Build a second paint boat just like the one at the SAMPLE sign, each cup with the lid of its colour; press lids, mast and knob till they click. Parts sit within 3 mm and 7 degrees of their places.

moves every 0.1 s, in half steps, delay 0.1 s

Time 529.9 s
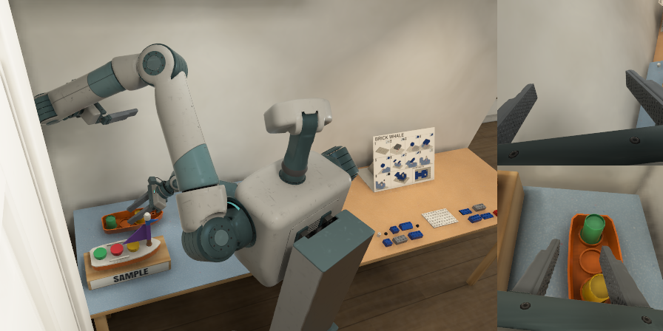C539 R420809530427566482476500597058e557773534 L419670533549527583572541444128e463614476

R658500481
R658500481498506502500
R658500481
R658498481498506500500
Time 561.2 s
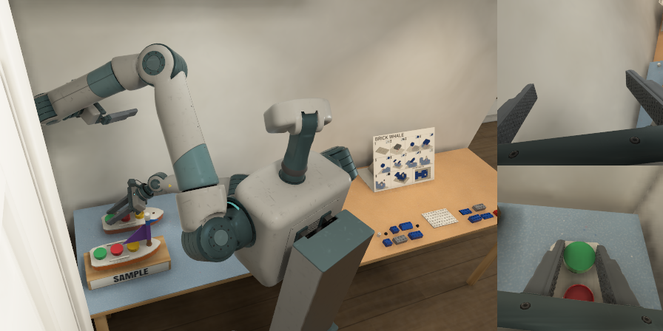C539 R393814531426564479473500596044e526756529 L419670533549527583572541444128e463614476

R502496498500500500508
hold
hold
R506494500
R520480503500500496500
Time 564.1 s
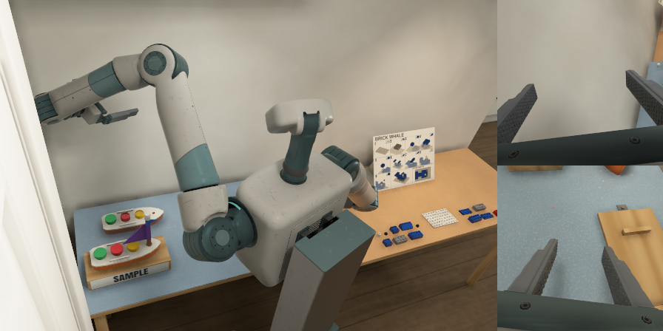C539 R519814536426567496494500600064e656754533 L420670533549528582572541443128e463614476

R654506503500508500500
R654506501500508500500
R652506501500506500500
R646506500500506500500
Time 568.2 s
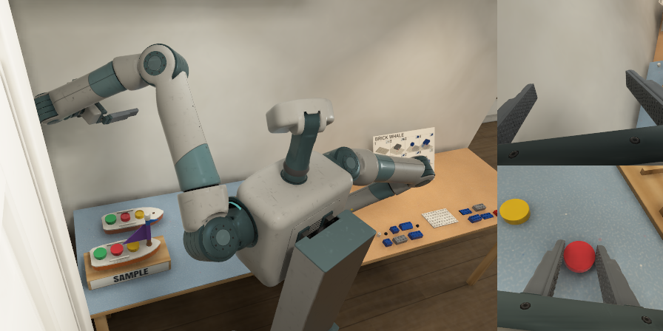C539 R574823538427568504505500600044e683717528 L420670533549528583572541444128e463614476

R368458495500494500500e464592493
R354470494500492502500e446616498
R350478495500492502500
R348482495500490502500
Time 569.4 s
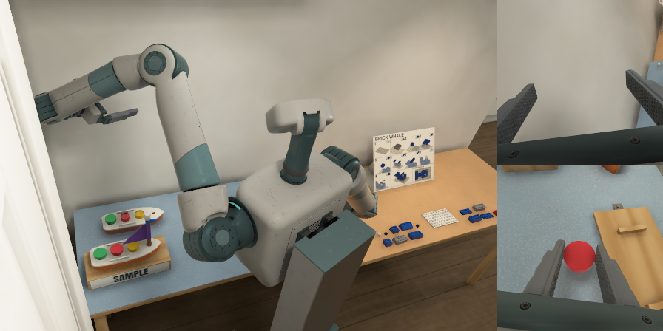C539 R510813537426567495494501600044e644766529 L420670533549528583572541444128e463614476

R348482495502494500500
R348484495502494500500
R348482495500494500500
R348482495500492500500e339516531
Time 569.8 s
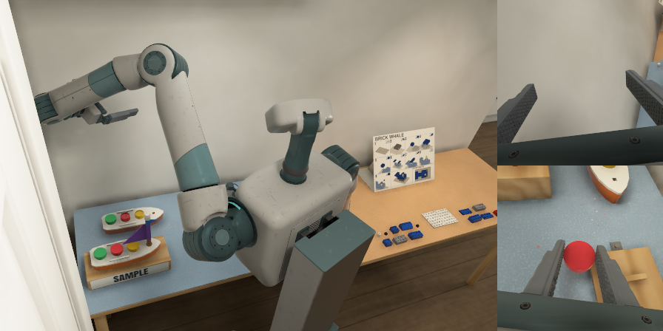C539 R486811537427568493490500600044e620775532 L420670533549528583572541444128e463614476

R348482495500492500500e341502533
R350484495500492500500e344494529
R350484495500494500500
R350484495500494500500
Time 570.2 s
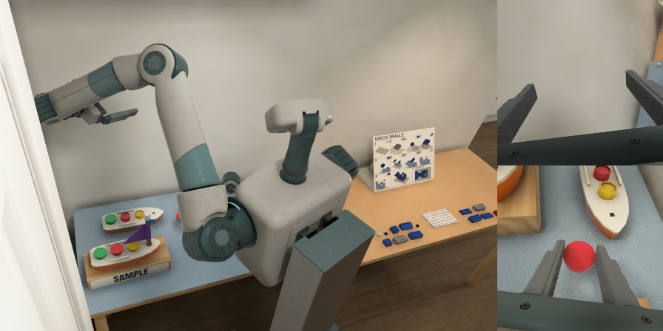C539 R459808536427568489485501599044e589777537 L419670533549528583572541444128e463614476

R350482497502494500500
R350482497502492500500
R350482497
R352484497500494500500
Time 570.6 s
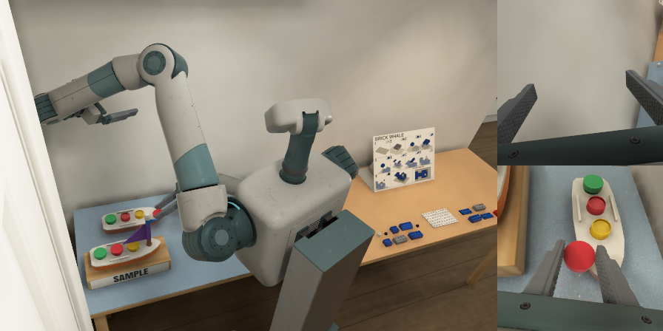C539 R435806536428568486481500598044e565773538 L419670533549528583572541444128e463614476

R358490496500494502500
R370498497502494502500
R402514497
R438526500502498500500
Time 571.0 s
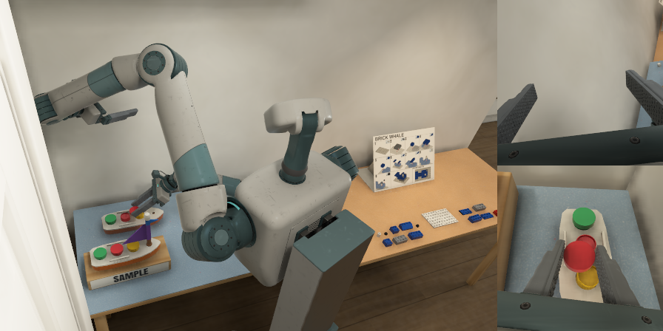C539 R413805536428568483477501597044e544765536 L419670533549527583572541444128e463614476

R472526500
hold
hold
hold
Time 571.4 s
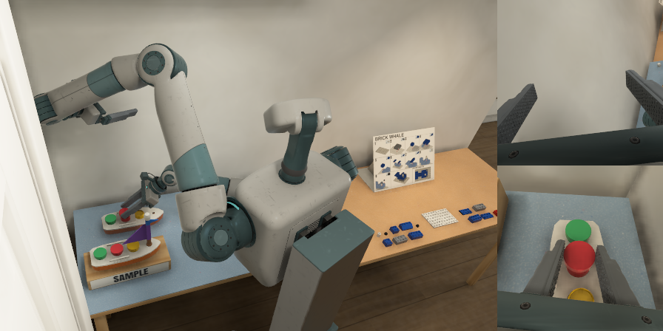C539 R407809536428568483477500597044e540763534 L419670533549527583572541444128e463614476

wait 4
R504498500
hold
hold
R504500500
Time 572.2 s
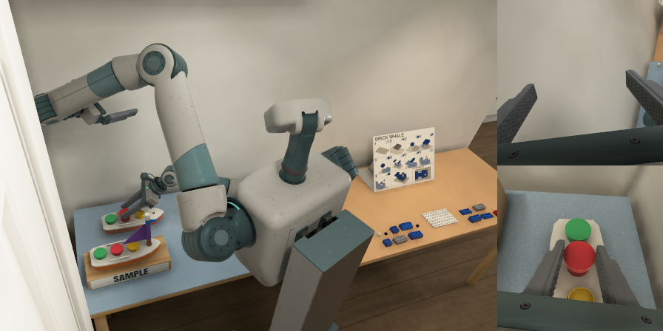C539 R407809536428568483477500597044e540764534 L419670533549527583572541444128e463614476

R504504500
R504508500
R504512500
R502514500
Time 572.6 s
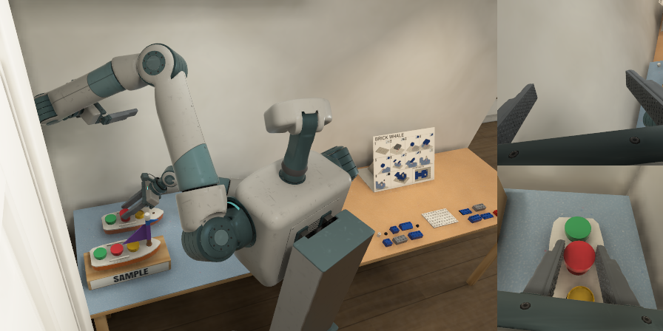C539 R407810536428568483477500597044e540764534 L419670533549527583572541444128e463614476

R502514500
R502512500
R504512500
R504514500
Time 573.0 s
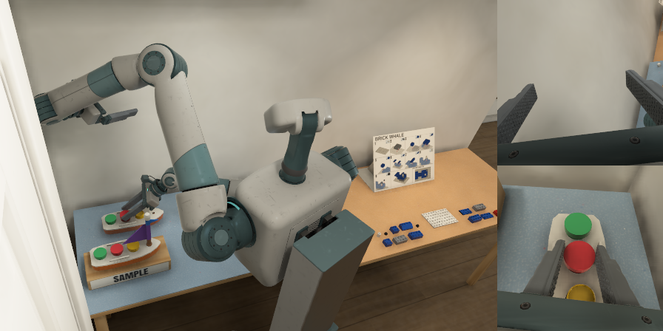C539 R407813536428568483477500597044e540764534 L419670533549527583572541444128e463614476

R504514500
R504514500
R506514498
R506518498
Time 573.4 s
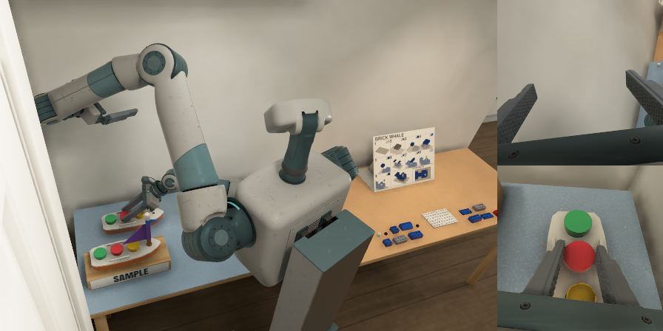C539 R407814536428567483477500597044e540764533 L419670533549527583572541444128e463614476

R508524499
R508528499
R508532499
R510534499
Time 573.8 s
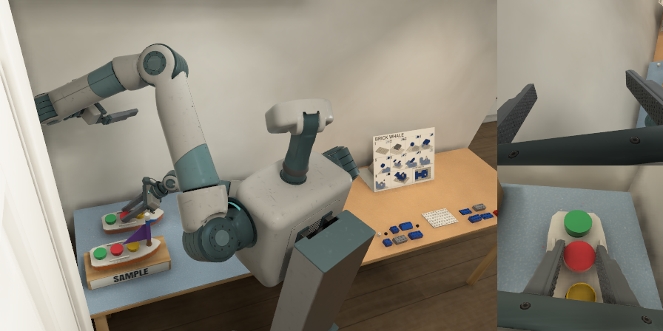C539 R407814536427566483477500597044e541764533 L420670533549527583572541444128e463614476

hold
R502500500500500498500
R502500500500500496500
hold
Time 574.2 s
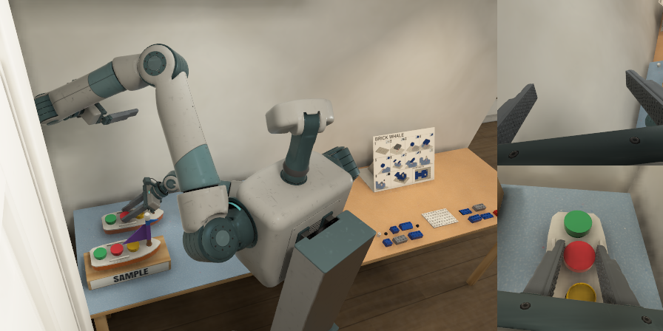C539 R407814536426565483477500597044e541765533 L419670533549527583572541444128e463614476

R502500500500500496500
hold
hold
R506500498500500496510
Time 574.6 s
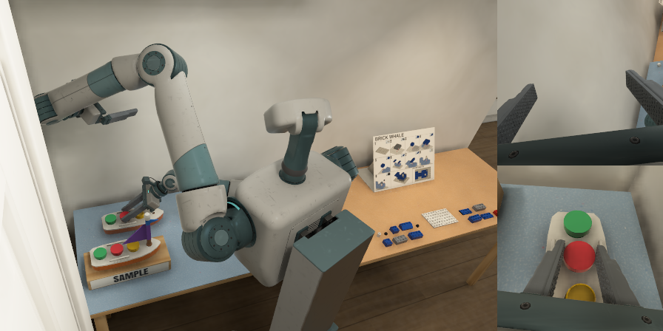C539 R407814536427566483477500597044e540764533 L419670533549527583572541444128e463614476

R506500498500500496508
hold
hold
R508492501
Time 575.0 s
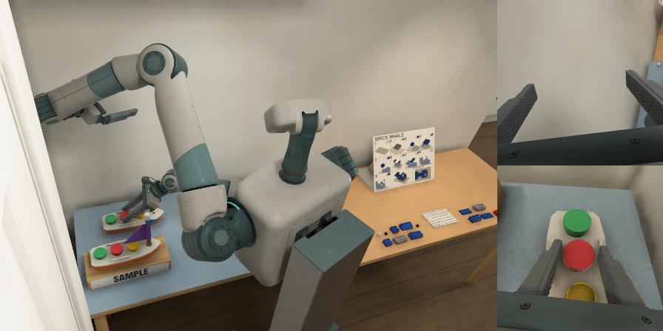C539 R407815536428567483477501597052e540764534 L419670533549527583572541444128e463614476

R522474504
R544458503
R577454495
R607464488500498500500
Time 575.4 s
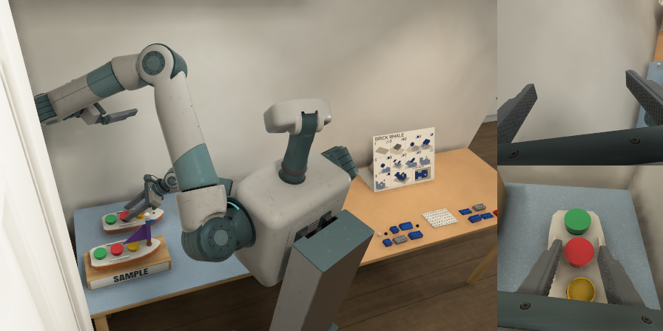C539 R412810537428568483477500597052e546766536 L419670533549527583572541444128e463614476

R630484479
R642496476500498500512
R648506471500496500500
R650508471
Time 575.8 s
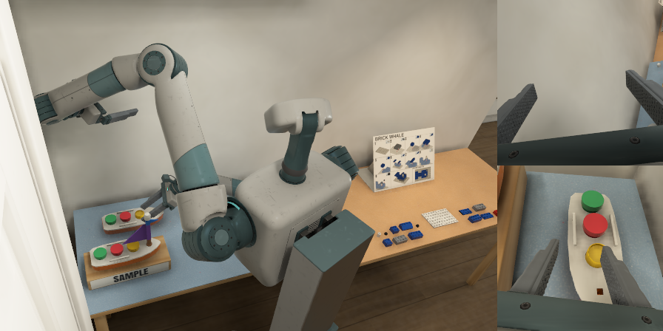C539 R430808534428568483477500597064e560771539 L420670533549527583572541444128e463614476

R650510471
R650508471
R650508473498496498500
R650508473
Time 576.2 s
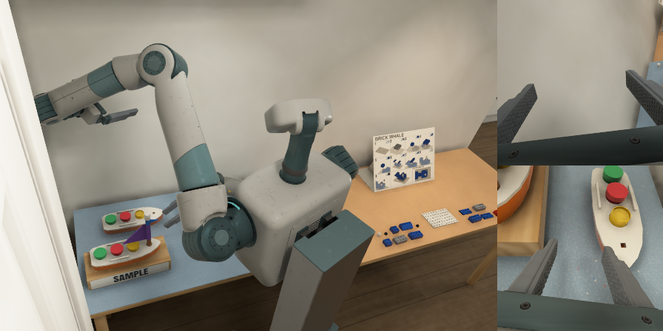C539 R453810530429568483476499597064e583775539 L419670533549527583572541444128e463614476

R650510473
R650510471
R650510471500498500500
R648508471500496500500
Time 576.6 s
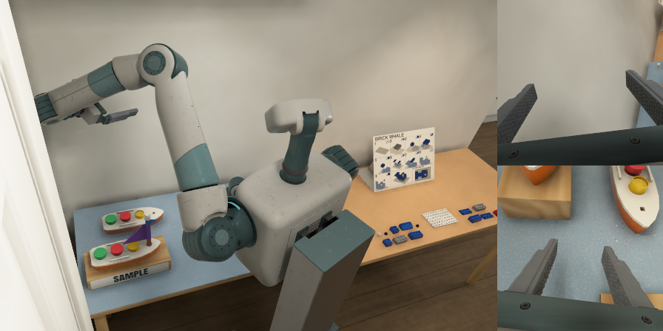C539 R480812526429568482475500597064e612774538 L420670533549528583572541443128e463614476

R648510471
R648510473
R648510473
R648508473500498500500
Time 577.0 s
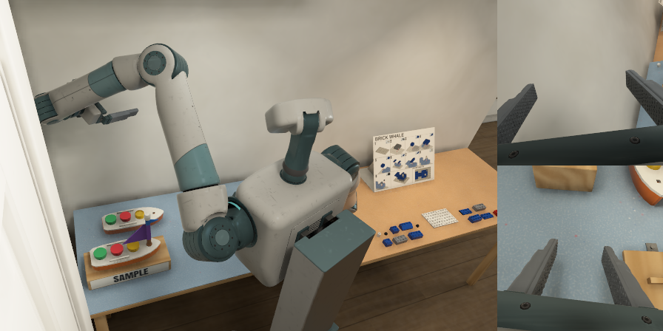C539 R503814522430568481474500596064e636766536 L420670533549528583572541443128e463614476

R648508471500496500500
R648508471
R648510471
R646508472500498498500
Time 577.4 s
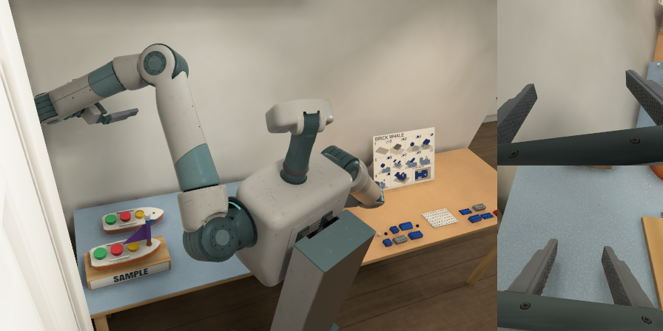C539 R526815518430568480472500596064e657752534 L420670533549528582572541443128e463614476

R646508472
R644508472500498498500
R640508472
R626512475500496500500
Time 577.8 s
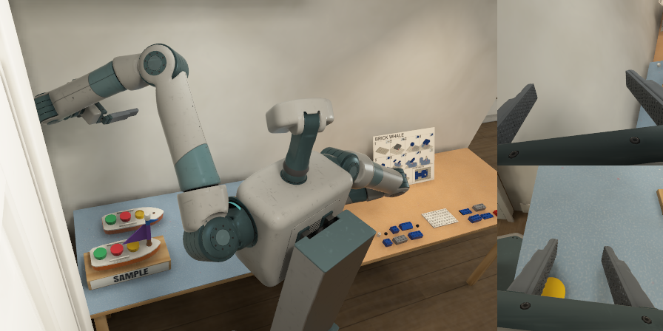C539 R547817515431569480472500596064e669738534 L420670533549528583572541443128e463614476

R598520481
R565524487
R535518490
hold
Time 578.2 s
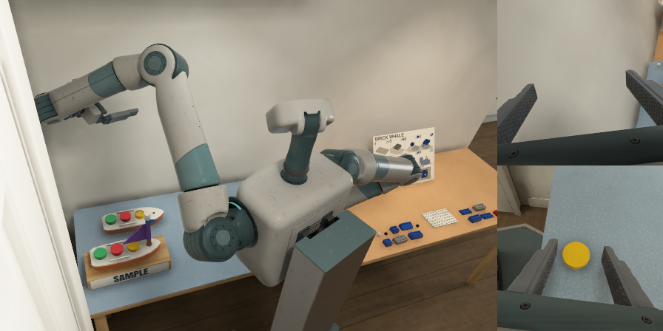C539 R562820512431569479470500596064e676723536 L420670533549528583572541444128e463614476

hold
R502500496
hold
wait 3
R496498496
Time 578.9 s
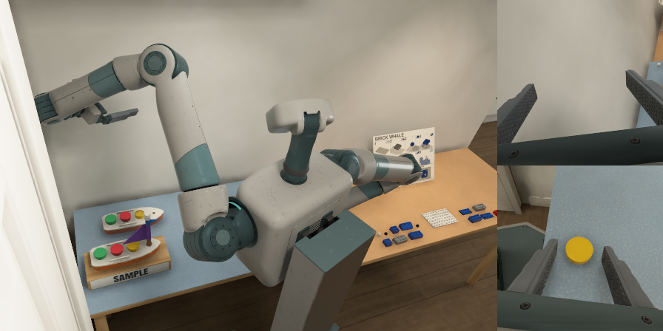C539 R563821512431569478470500595064e676722536 L420670533549528583572541444128e463614476

hold
hold
hold
hold
R488512493
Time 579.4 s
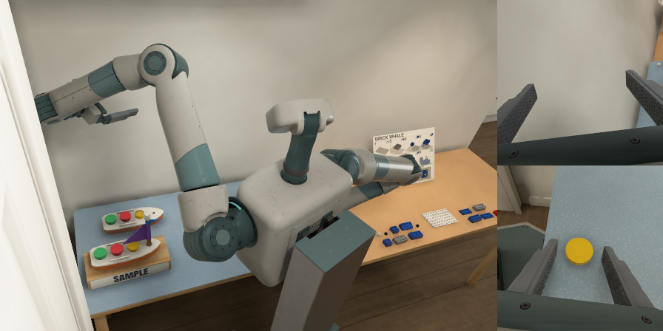C539 R562821512431569478470500595064e676723536 L420670533549528583572541444128e463614476

R479526490
R473534488
R475534490502502498500
R482522493
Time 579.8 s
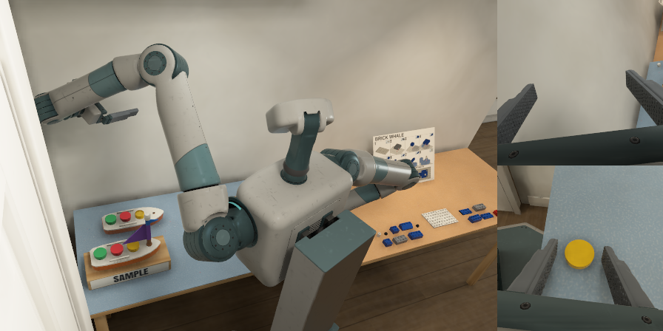C539 R559825510431569479470500596064e674729533 L420670533549528583572541444128e463614476

R490512495
hold
R498500498500500500500
hold
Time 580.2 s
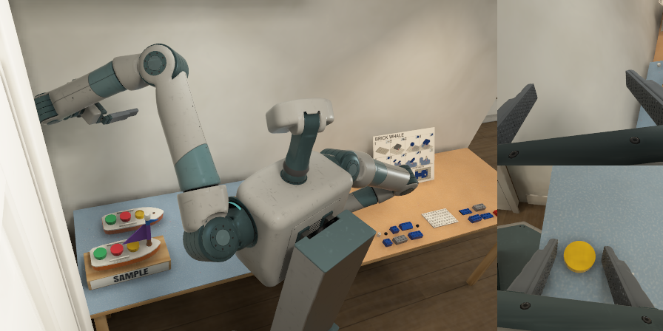C539 R558827510431570479471500596064e674732531 L420670533549528583572541444128e463614476

R500498498500500500469
hold
hold
R500498496
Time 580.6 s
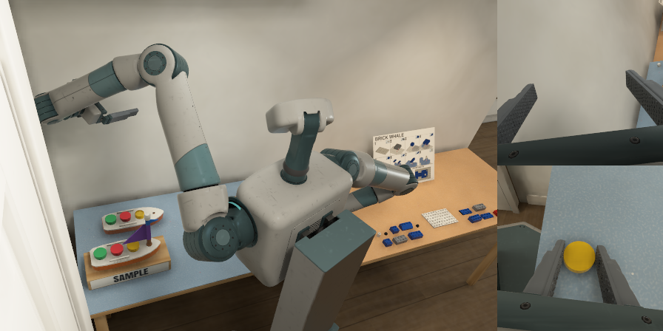C539 R558827510431570479471500596044e674732532 L420670533549528583572541444128e463614476

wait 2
R488474499
R474452504e495494512
R439440512
R406444519500502500500
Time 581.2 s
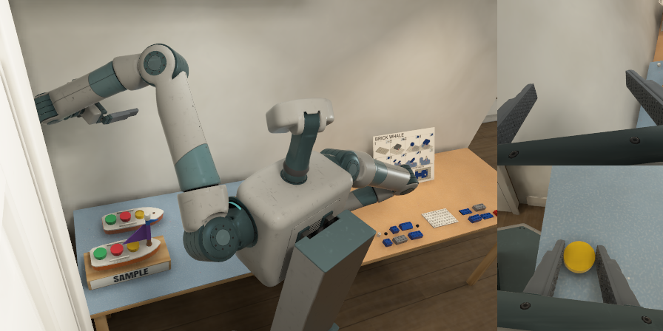C539 R555822511431570479471500596044e674732532 L420670533549528583572541444128e463614476

R378458525
R362468528500504502500
R357476530
R356480530500504500500e389614504
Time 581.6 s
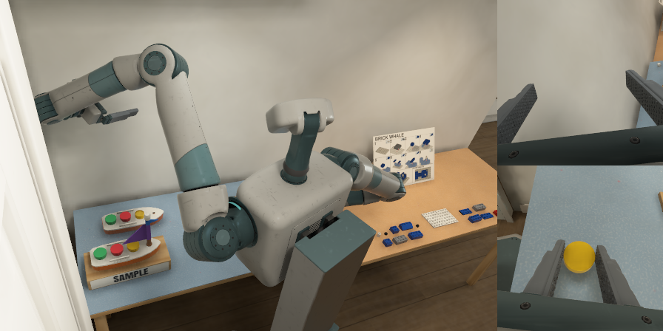C539 R535816515431569480473500596044e663747532 L420670533549528583572541444128e463614476

R356482530e377608509
R356482530500504500500e369598513
R356480530502504500500e363588514
R356482530
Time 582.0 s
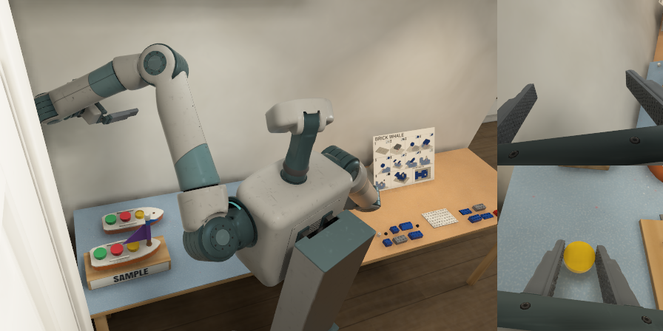C539 R512814521430569481474500597044e644763533 L420670533549528583572541444128e463614476

R356480530502504500500
R356482530
R356482530500504500500
R355482532500504500500
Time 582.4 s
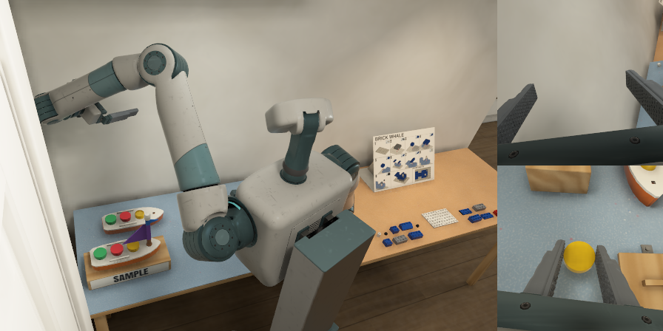C539 R489811525430569482476500597044e621773536 L420670533549528583572541444128e463614476

R355480532
R356480530500504500500
R357482530502504500500
R357482530502506500500
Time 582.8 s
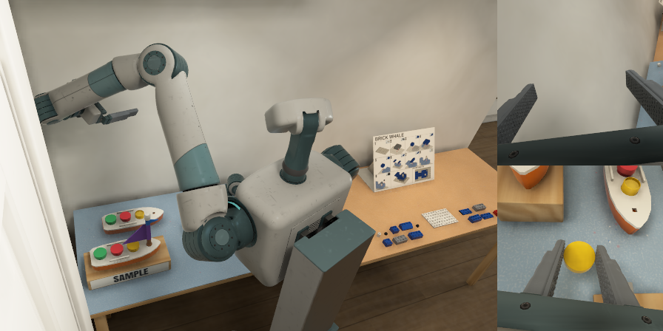C539 R467809531430569483477501597044e598776538 L420670533549528583572541444128e463614476

R357482532
R357480532
R355480532500504502500
R357482530500504502500
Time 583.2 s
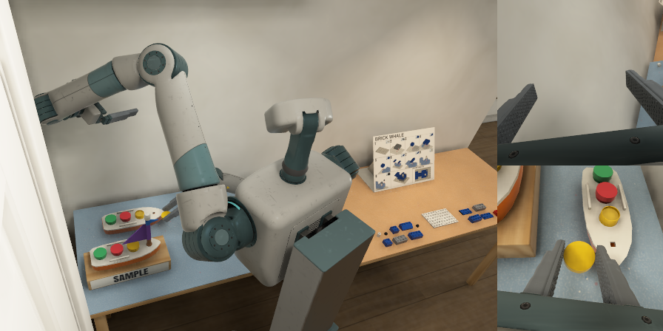C539 R447807535430569485479500598044e581775539 L419670533549528583572541444128e463614476

R366488528
R380498525502504500500
R410514520502504500500
R443526514
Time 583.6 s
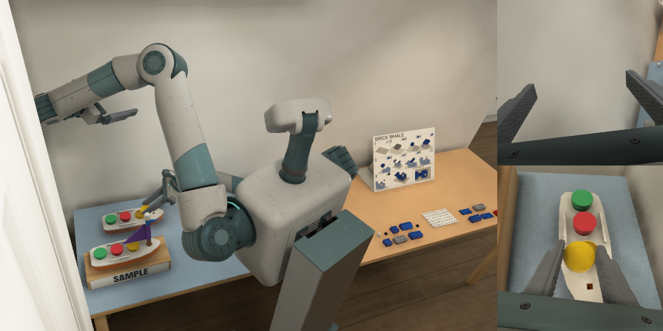C539 R424806540429569486481500598044e556769539 L419670533549527583572541444128e463614476

R473524506
R492514503
hold
hold
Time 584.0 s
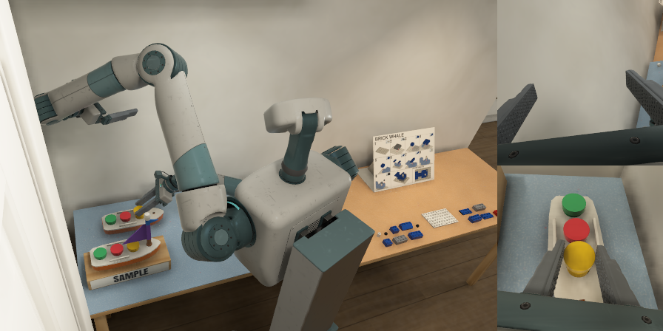C539 R420809541429569487482500598044e553768538 L419670533549527583572541444128e463614476

hold
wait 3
R504498500
hold
hold
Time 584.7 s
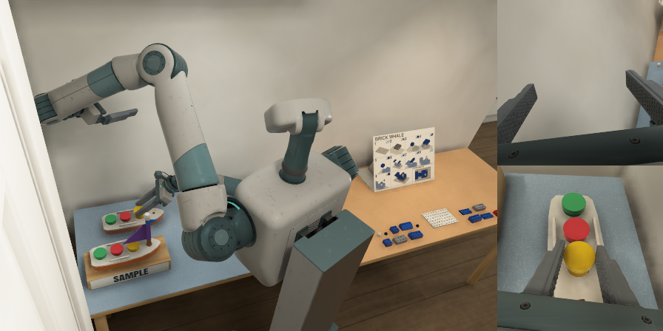C539 R421809541429569487482500598044e553768538 L419670533549527583572541444128e463614476

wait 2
R502500500
R502504500
R502508500
R502512500
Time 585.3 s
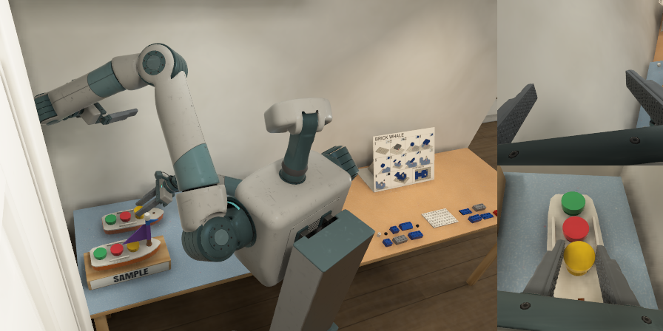C539 R421810541429569487482500598044e553768538 L419670533549527583572541444128e463614476

R502514498
R502514500
R502514500
R502514500
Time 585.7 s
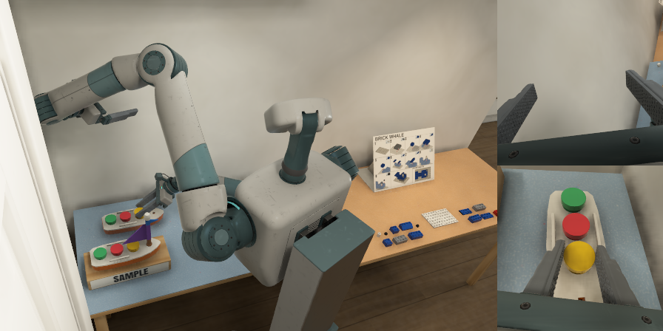C539 R421813542429569487482500598044e553769537 L419670533549527583572541444128e463614476

R504514500500502498500
R504514500
R504512498
R504516498
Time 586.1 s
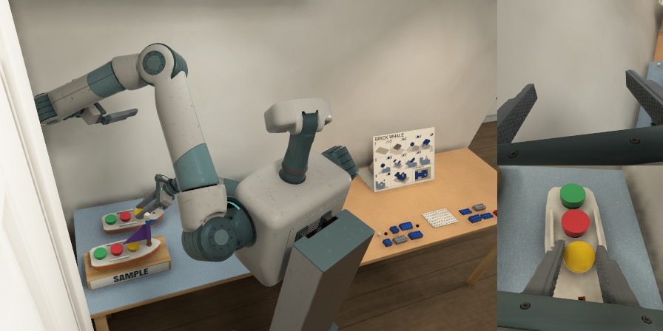C539 R421814542429569487482500598044e553769537 L419670533549527583572541444128e463614476

R506520498
R506524498
R506530496
R508534497
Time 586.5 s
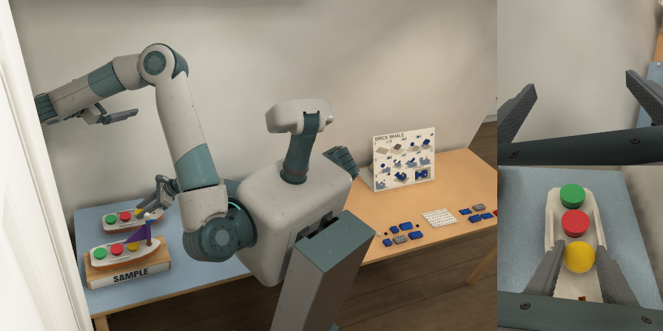C539 R420815542428568487483500598044e553769536 L420670533549527583572541444128e463614476

R508534497
hold
R502500500500500496500
hold
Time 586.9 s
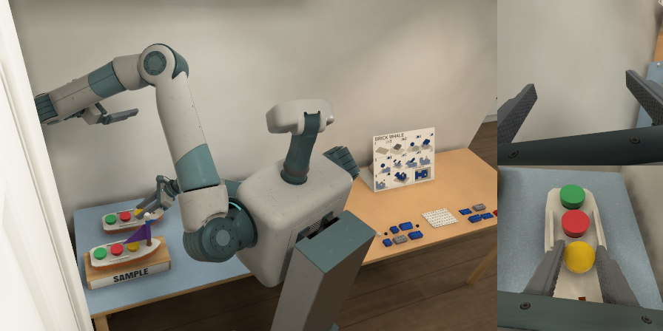C539 R420815542427567488483499598044e553769536 L420670533549527583572541444128e463614477

hold
hold
hold
hold
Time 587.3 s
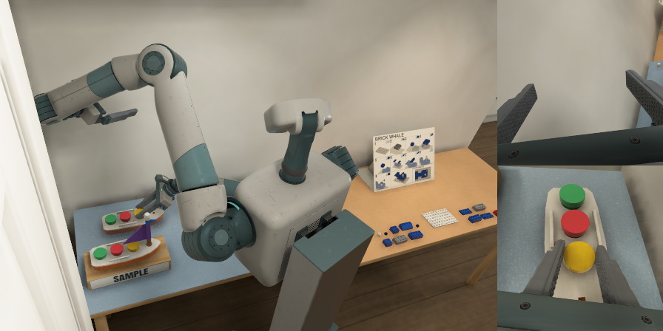C539 R420814542428569487482500598044e553769536 L419670533549527583572541444128e463614476

R504500498500500498510
R504500498500500496508
R504500498
hold
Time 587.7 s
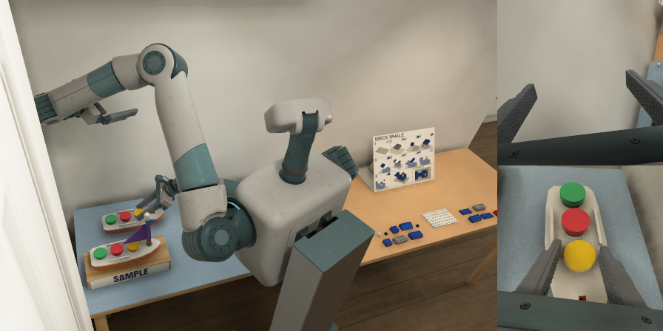C539 R421815542429569487482500598054e553769536 L419670533549527583572541444128e463614476

R508488499
R520468501
R526436504
R526402504
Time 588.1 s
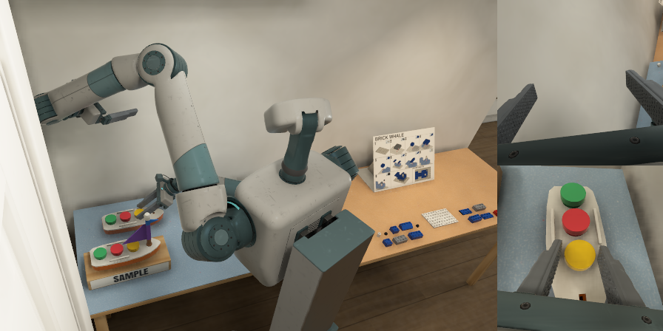C539 R423811542429570488483500598052e555769538 L419670533549527583572541444128e463614476

R518374501
R510358501
R518358503500498500482
R545374509
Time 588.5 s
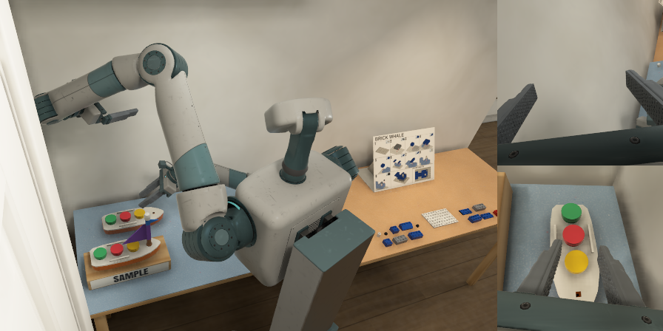C539 R425791542429570488483500598034e555765544 L419670533549527583572541444128e463614476

R581402520498496500500
R612438526498494502500e587496544
R632466534498494502500e613502540
R642482536500492502500e628504533
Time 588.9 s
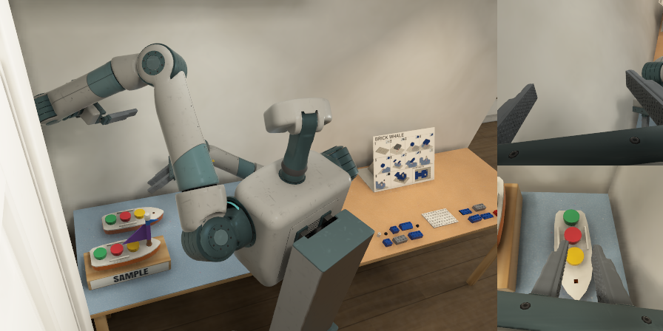C539 R439779546429569486481500598034e566763551 L419670533549527583572541444128e463614476

R646490537500492502500
R646492537500492502500
R648492537
R648492537498492500500
